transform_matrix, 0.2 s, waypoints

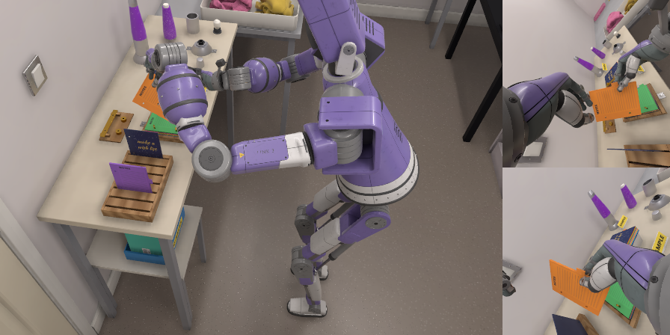R 569 -126 1063, 80 54 -27, 51 -84 -17, 0, tips 15 39 123, 20 54 126, 3 51 125, -12 47 122. L 592 -33 1168, 40 0 -92, -33 93 -14, 13, tips 15 -33 124, 24 -61 125, 6 -61 125, -10 -40 66. Base. Camera 162 955 2012, 9 -64 -77, -99 -15 2
right matrix: 0.317 0.511 0.799 0.569 -0.001 -0.843 0.539 -0.126 0.949 -0.171 -0.266 1.063; gripper: 0.000; thumb: 0.015 0.039 0.123; index: 0.020 0.054 0.126; middle: 0.003 0.051 0.125; ring: -0.012 0.047 0.122
left matrix: -0.856 -0.327 0.400 0.592 -0.358 0.934 -0.002 -0.033 -0.373 -0.144 -0.917 1.168; gripper: 0.013; thumb: 0.015 -0.033 0.124; index: 0.024 -0.061 0.125; middle: 0.006 -0.061 0.125; ring: -0.010 -0.040 0.066
base: 0.000 0.000 0.000

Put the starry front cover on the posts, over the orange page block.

right matrix: 0.428 0.498 0.754 0.573 -0.108 -0.800 0.590 -0.144 0.897 -0.334 -0.289 1.045; thumb: 0.018 0.069 0.108; index: 0.020 0.034 0.116; middle: 0.004 0.043 0.121; ring: -0.011 0.043 0.120
left matrix: -0.837 -0.214 0.504 0.587 -0.260 0.965 -0.023 -0.015 -0.482 -0.150 -0.863 1.146
